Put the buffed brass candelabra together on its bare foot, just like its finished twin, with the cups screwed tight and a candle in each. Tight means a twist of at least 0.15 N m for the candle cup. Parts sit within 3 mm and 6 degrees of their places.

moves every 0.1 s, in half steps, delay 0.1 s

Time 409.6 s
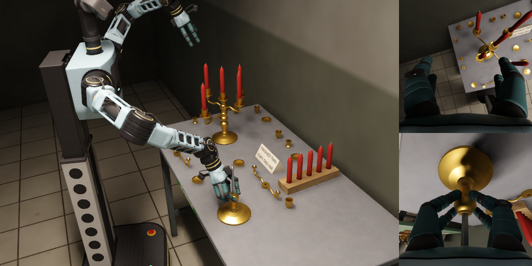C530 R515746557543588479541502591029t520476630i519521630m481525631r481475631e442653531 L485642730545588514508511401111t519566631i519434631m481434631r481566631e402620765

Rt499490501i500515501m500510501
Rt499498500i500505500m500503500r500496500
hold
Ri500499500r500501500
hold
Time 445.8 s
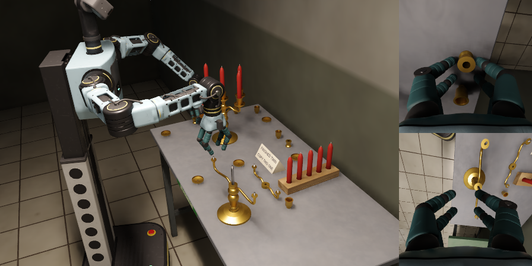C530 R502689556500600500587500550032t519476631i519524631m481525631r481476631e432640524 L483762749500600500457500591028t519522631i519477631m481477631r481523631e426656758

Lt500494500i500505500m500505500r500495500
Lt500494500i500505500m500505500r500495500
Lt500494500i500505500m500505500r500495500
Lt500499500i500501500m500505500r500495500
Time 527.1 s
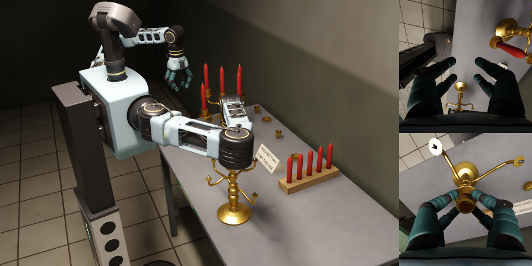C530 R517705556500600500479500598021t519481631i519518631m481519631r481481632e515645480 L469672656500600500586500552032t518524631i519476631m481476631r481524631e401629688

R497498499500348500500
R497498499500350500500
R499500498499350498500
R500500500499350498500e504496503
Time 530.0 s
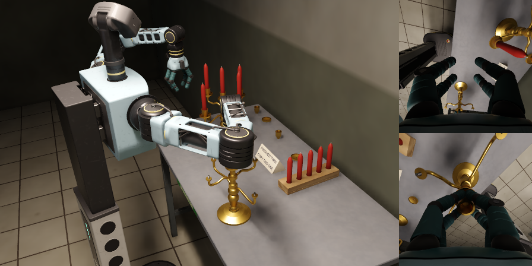C530 R517705556500600500434500425000t519494630i519506630m481511631r481490630e515644480 L469672656500600500586500552032t518524631i519476631m481476631r481524631e401629688

R499498498500654500500i500484491m500481490
R500496500500654500500m500482491e503496505
R500496500500654500500
R500496500500654500500
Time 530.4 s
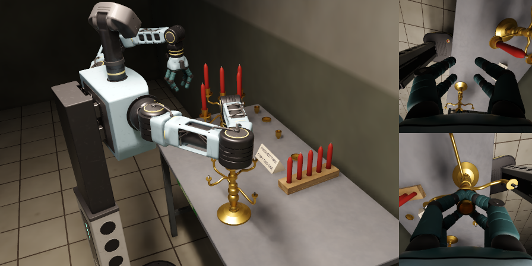C530 R517706556500600500400500495000t519494630i519505630m481509630r481492629e515644480 L469672656500600500586500552032t518524631i519476631m481476631r481524631e401629688

R500496500500654500500
R500496500500656500500
R500496500500656500500
R500496500500654500500e502498504
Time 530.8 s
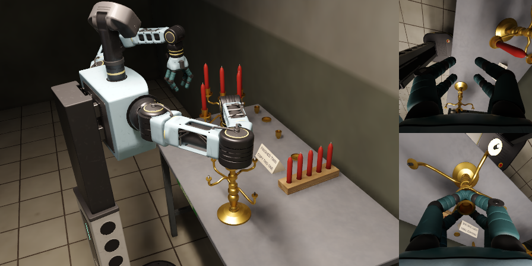C530 R517706556500600500428500569000t519496629i519504629m481509630r481492629e515645480 L469672656500600500586500552032t518524631i519476631m481476631r481524631e401629688

R501496502500654500500
R503496501500654500500
R503496501500654500500
R502496499500654500500
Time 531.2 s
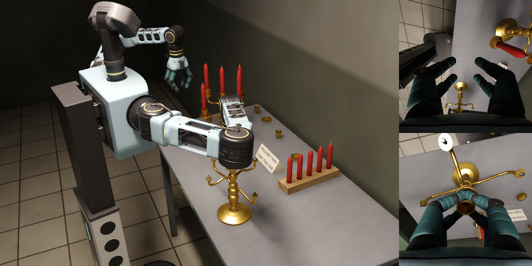C530 R517706556500600500500500600000t519496629i519504629m481508630r481492629e516645480 L469672656500600500586500552032t518524631i519476631m481476631r481524631e401629688

R500496500502654499500e500498500
R502496499502654499500
R502496499502654499500
R502496499500656500500
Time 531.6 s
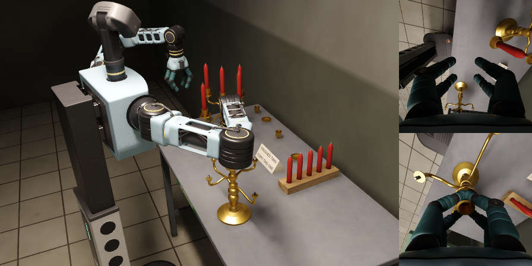C530 R517706557500600500573500569000t519496629i519504629m481508630r481492629e515645480 L469672656500600500586500552032t518524631i519476631m481476631r481524631e401629688

R502496499500656500500t499509496
R501496497500656500500e501496502
R501496497502654499500
R501496497502654499500
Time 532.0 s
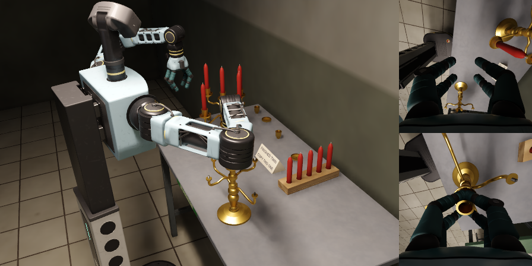C530 R517706557500600500600500494000t519495629i519504629m481507630r481491630e516645480 L469673656500600500586500552032t518524631i519476631m481476631r481524631e401629688

R501496497501654497500
R501496497500654500500
R501496497500646500500
R501496497500610500500
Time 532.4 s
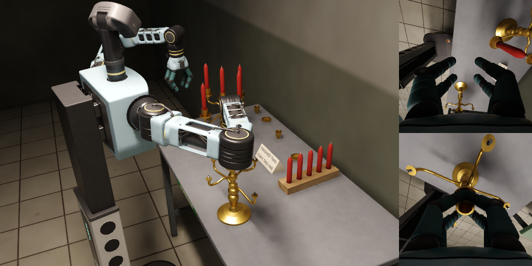C530 R517706557500600500564500423000t519495629i519504629m481507630r481491630e515645480 L469672656500600500586500552032t518524631i519476631m481476631r481524631e401629688

hold
hold
hold
hold
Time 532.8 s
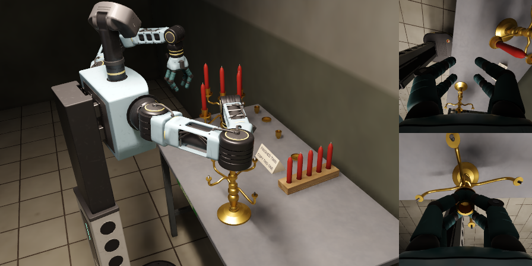C530 R517706556500600500532500405000t519495629i519503629m481507630r481491630e515646480 L469672656500600500586500552032t518524631i519476631m481476631r481524631e401629688

hold
R499496498500496500500m500484492
R499496498500490500500t499504498i500493496m500490495r500510496
R499496498500474500500t499494500i500505500m500502499r500499499
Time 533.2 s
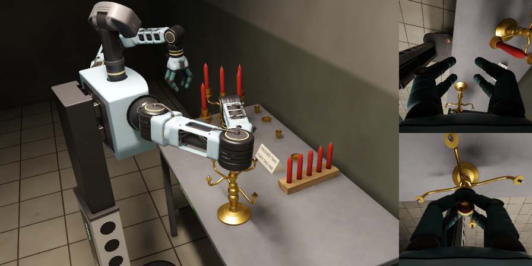C530 R517706556500600500532500405000t519495629i519504629m481508630r481491630e515646480 L469673656500600500586500552032t518524631i519476631m481476631r481524631e401629688

R501496497500452500500t499487502i500514502m500510501r500491501e502494504
R499496498500418500500t500486502i500515502m500511501r500491501
R499496498500386500500t500489501i500515502m500511501r500491501
R499498498500364500500t500496501i500507501m500505501r500495501
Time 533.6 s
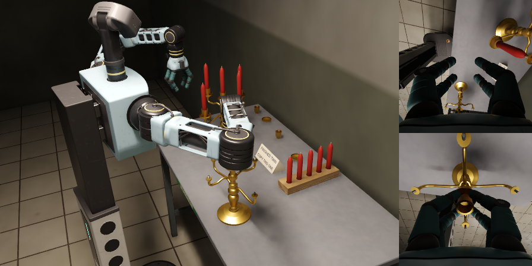C530 R517705556500600500562500422021t519481631i519518631m481518631r481482631e515645480 L469672656500600500586500552032t518524631i519476631m481476631r481524631e401629688

R500498500500354500500t500501500i500502500m500501500r500499500e503494501
R498498501502350499500t500502500i500499500r500501500
R497498499502348499500
R497500499500348500500m500499500
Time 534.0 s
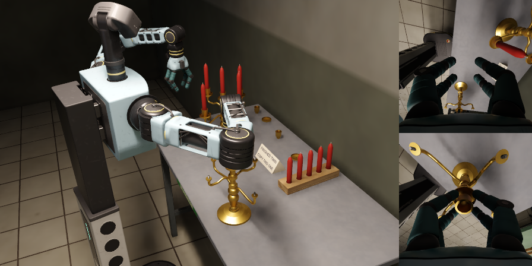C530 R517705556500600500599500488022t519481631i519519631m481519631r481481631e515645480 L469673656500600500586500552032t518524631i519476631m481476631r481524631e401629688

R499500498500348500500
R499500498500348500500
R497500499500348500500e502496504
R497500499500348500500
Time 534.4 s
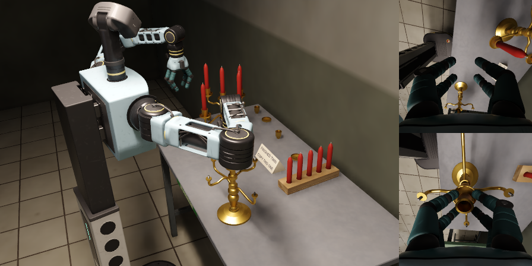C530 R517705556500600500578500563021t519481631i519519631m481519631r481481631e515645480 L469672656500600500586500552032t518524631i519476631m481476631r481524631e401629688

R497498499500348500500
R499498498500348500500
R499498498500350500500
R499500498500350500500e502498504
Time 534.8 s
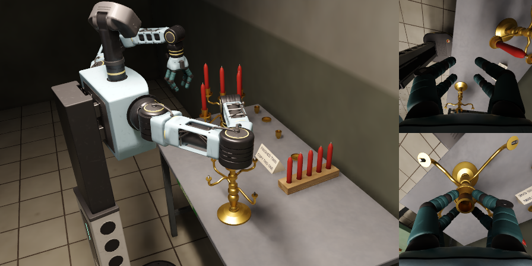C530 R517705556500600500509500600021t519481631i519519631m481519631r481481631e515645480 L469672656500600500586500552032t518524631i519476631m481476631r481524631e401629688

R497500499500350500500
R497500499500348500500
R497498499499348498500
R499498498499348498500e503494501
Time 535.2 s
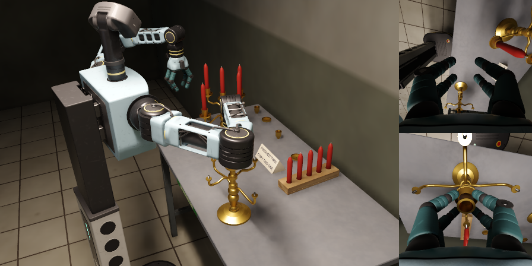C530 R517705556500600500435500576021t519481631i519519631m481519631r481481631e515644480 L469672656500600500586500552032t518524631i519476631m481476631r481524631e401629688

R499498498500348500500
R497498499500348500500
R497500499500348500500
R498500501500348500500
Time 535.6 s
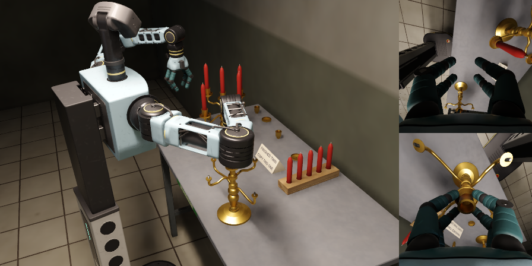C530 R517705556500600500400500506021t519481631i519519631m481519631r481481631e515644480 L469672656500600500586500552032t518524631i519476631m481476631r481524631e401629688

R499500498500348500500
R499498498500348500500e502498504
R497498499502348499500
R497498499502348499500
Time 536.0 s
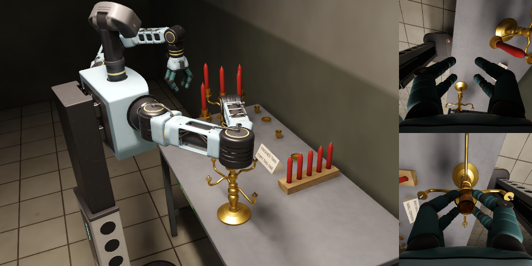C530 R517705556500600500426500432021t519481631i519519631m481519631r481481631e515644480 L469672656500600500586500552032t518524631i519476631m481476631r481524631e401629688

R497500499502356499500
R499500498500394500500
R499500498500436500500
hold
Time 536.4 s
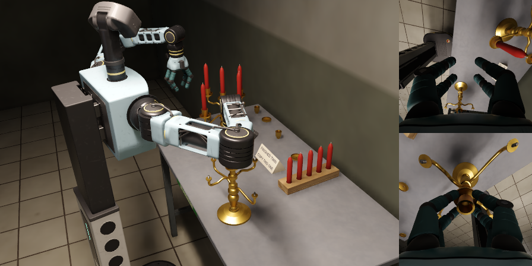C530 R517705556500600500481500402021t519481631i519519631m481519631r481481631e515644480 L469672656500600500586500552032t518524631i519476631m481476631r481524631e401629688

hold
hold
hold
R497498499500502500500t500505500i500495500m500495500r500504500
R497498499500506500500e503492501
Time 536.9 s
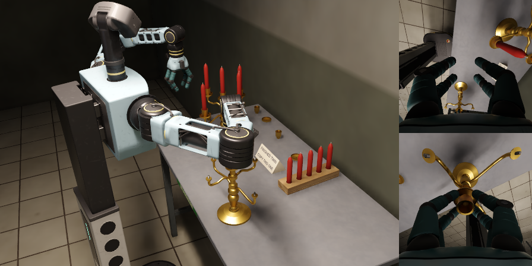C530 R517705556500600500485500401021t519482631i519519631m481518631r481482631e515644480 L469672656500600500586500552032t518524631i519476631m481476631r481524631e401629688

R497498499500508500500t500506500i500495500m500495500r500505500
R497500499500512500500t500506500i500495500m500495500r500505500
R499500498500516500500t500506500i500495500m500495500r500504500
R500500500500526500500t500506500i500495500m500500499r500505500
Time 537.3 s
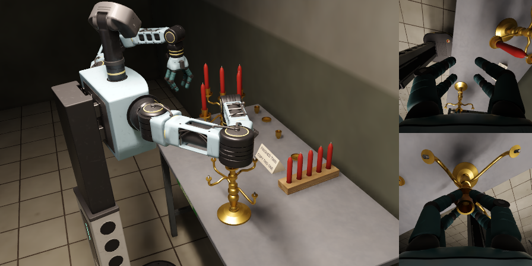C530 R517705556500600500481500402007t519489631i519513631m481513632r481487631e515643480 L469672656500600500586500552032t518524631i519476631m481476631r481524631e401629688

R500498500499558498500t500506500i500495500r500499500
R500498500499594498500i500495500
R499500498500622500500t500502499i500498499m500497499r500502499
R497500499500638500500t500509495i500486493m500484494r500516494
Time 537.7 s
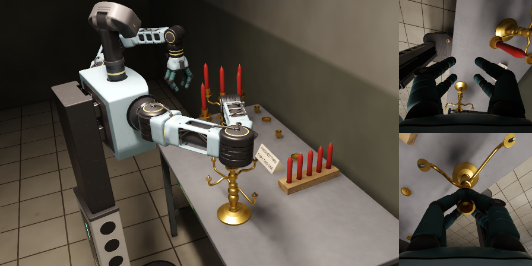C530 R518705557500600500451500413000t519494632i519508632m481515631r481487631e516644480 L469672656500600500586500552032t518524631i519476631m481476631r481524631e401629688

R497500499500642500500t500517489i500475484m500472486r500528485
R497498499500644500500t500522486i500469478m500466479r500533479e502498504
R499498498500644500500t500521487m500470481
R499496498500646500500i500471480
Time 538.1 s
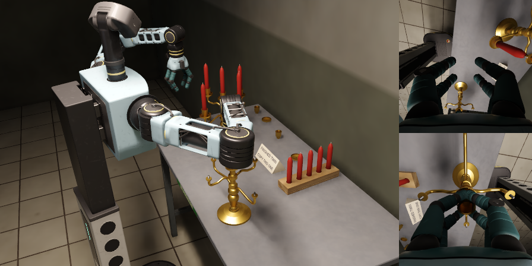C530 R517706557500600500405500469000t520499629i519504629m481506628r481497628e516644480 L469673656500600500586500552032t518524631i519476631m481476631r481524631e401629688

R499496498500646500500m500476484r500523484
R499496498500646500500i500470479
R499496498502646499500e500496500
R499496498500646500500
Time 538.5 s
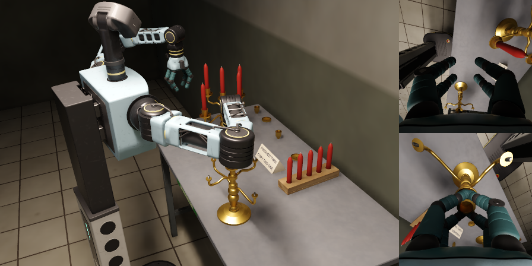C530 R517706556500600500410500544000t521501627i519507631m481503628r481498628e516644480 L469672656500600500586500552032t518524631i519476631m481476631r481524631e401629688

R499496498502644499500t497515491
R499496498500644500500i500468478m500476483r500524483
R500496500499644498500
R500496500499646498500i500467477
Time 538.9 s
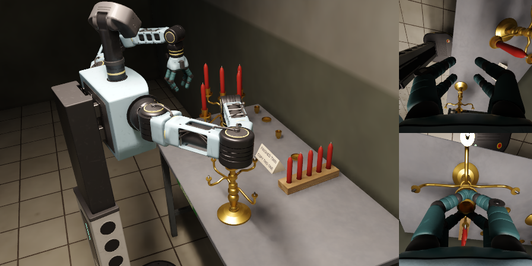C530 R517706556500600500465500594000t521501628i519508631m481503628r481498628e515644480 L469672656500600500586500552032t518524631i519476631m481476631r481524631e401629688

R500496500499646498500r500525482
R500496500502646499500e500494500
R500496500502646499500t497516490
R500496500502646499500
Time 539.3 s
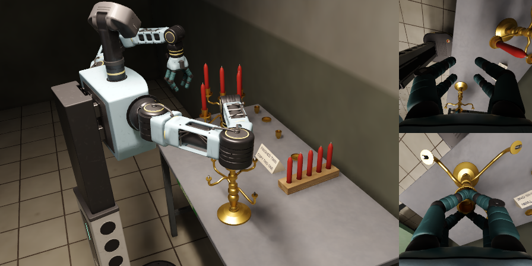C530 R517706556500600500540501592000t521501628i519509632m481503628r481497629e515644480 L469672656500600500586500552032t518524631i519476631m481476631r481524631e401629688

R501496502499644498500
R501496502499644498500
R503496501499644498500
R502496499500638500500
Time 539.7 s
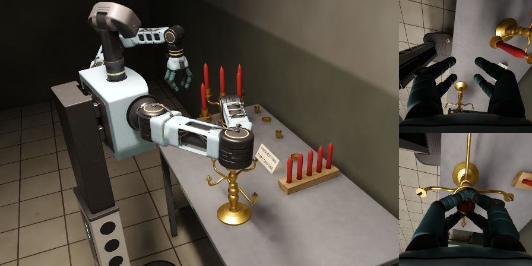C530 R517706556500600500592500539000t521501628i519509632m481502628r481496629e516645480 L469672656500600500586500552032t518524631i519476631m481476631r481524631e401629688

R502496499502604499500
hold
Rm500478484
R500498500500510500500
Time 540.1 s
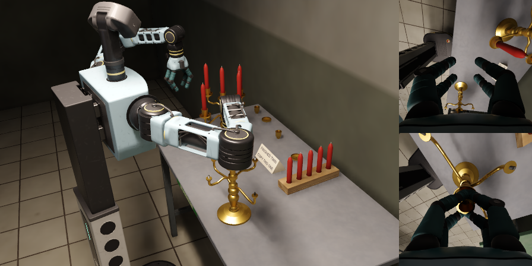C530 R517705556500600500599500487000t521501628i519508632m481502627r481495630e515645480 L469672656500600500586500552032t518524631i519476631m481476631r481524631e401629688

hold
hold
hold
R502496499500516500500
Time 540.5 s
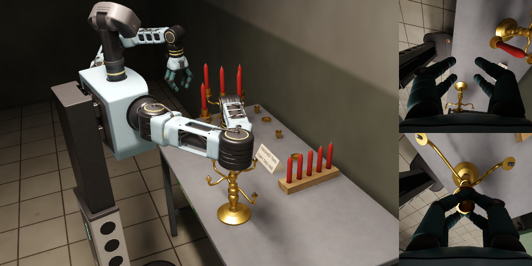C530 R517706556500600500599500484000t521501628i519508632m481502627r481495630e515645480 L469672656500600500586500552032t518524631i519476631m481476631r481524631e401629688

R502496499500532500500
R502496499499556498500e502494499
R502496499499572498500r500528480
R502496499499582498500
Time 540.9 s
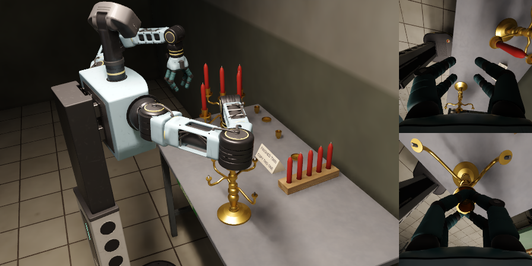C530 R517705556500600500593500463000t521501628i519508632m481502627r481495630e515645480 L469672656500600500586500552032t518524631i519476631m481476631r481524631e401629688

R502498499500582500500
R502496499502562499500
R502498499502538499500
hold
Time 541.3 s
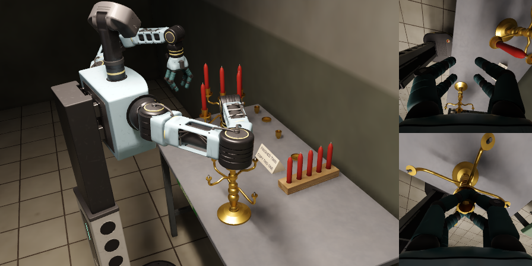C530 R517705557500600500574500433000t521501628i519508632m481502627r481496629e515645480 L469673656500600500586500552032t518524631i519476631m481476631r481524631e401629688

hold
L498498496
hold
Rt498516490r500526481
R500496496t498508495i500476484m500487491r500517488
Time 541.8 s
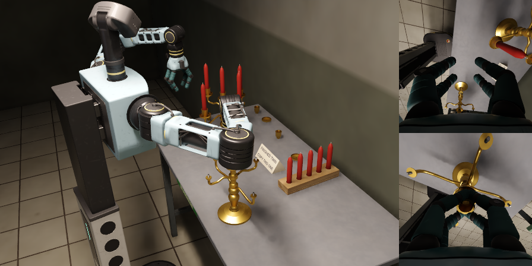C530 R517706557500600500572500431000t521500628i519508632m481502627r481496629e515645480 L469672656500600500586500552032t518524631i519476631m481476631r481524631e401629688

Rt498491501i500496495m500505500r500498498
Rt498480503i500512499m500518504r500484502
Rt498478504i500517501m500522505r500481503
Rt499480503i500518502m500523505r500480503
Rt499490500i500508500m500511501r500488501
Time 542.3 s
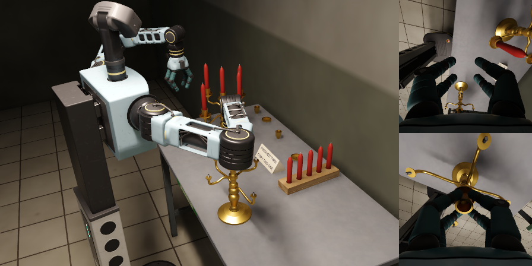C530 R518705556500600500572500430022t519481631i519518631m481518631r481482631e515645480 L469672656500600500586500552032t518524631i519476631m481476631r481524631e401629688

Rt499499500i500502500m500502500r500497500
Rt499503500i500499500r500502500
Rt500503500m500498500
Ri500499500
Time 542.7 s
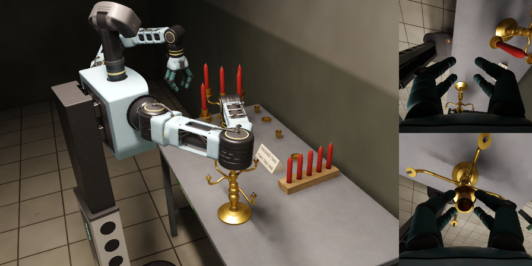C530 R518705556500600500572500431030t518477631i519523631m481523631r481477631e515645480 L469672656500600500586500552032t518524631i519476631m481476631r481524631e401629688

Rm500499500
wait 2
R497492499 L495512512500492500500t500509500i500491500m500491500r500509500
R497484499 L491526525500484500500
R497470499 L486550549500468500500
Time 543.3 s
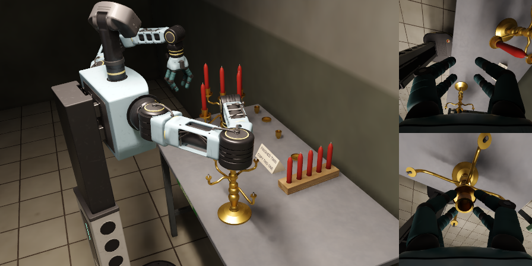C530 R517705556500600500572500431029t519478631i519522631m481522631r481478631e515645480 L469673657500600500585500553040t518528631i519472631m481472631r481528631e400629688

R497458499 L481572570500456500500
R500442500 L477588588502446499500
R504430498 L475598596502440499500
R511424496 L474602599502436499500
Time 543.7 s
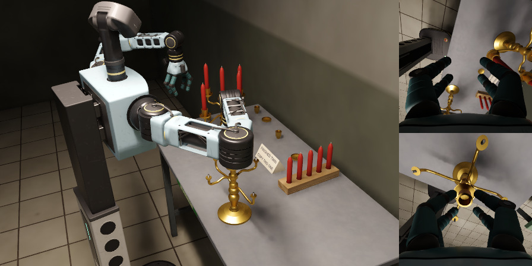C530 R517698556501600500572500431029t519478631i519522631m481522631r481478631e515643480 L467684667500600499571501571049t518533631i519467631m481467631r481533631e393635689

R520424496 L473604600502436499500
R532430492 L473604600502436499500
R543440490 L471604601502436499500
R555450488e501484502 L468604600503434501500
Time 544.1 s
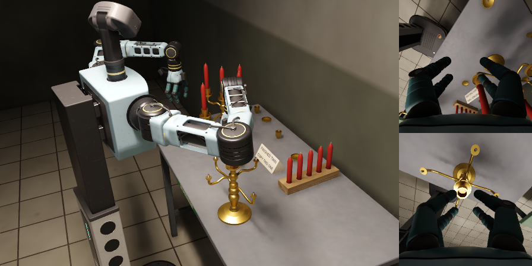C530 R521687556501600500572500431029t519478631i519522631m481522631r481478631e515640479 L463700682500600499544501590049t518533631i519467631m481467631r481533631e386640688

R566460487e502486504 L463604598503434501500
R572466486e503486505 L459604596503434501500
R575470484 L455604593502436499500
R577470483 L447604591504436498500
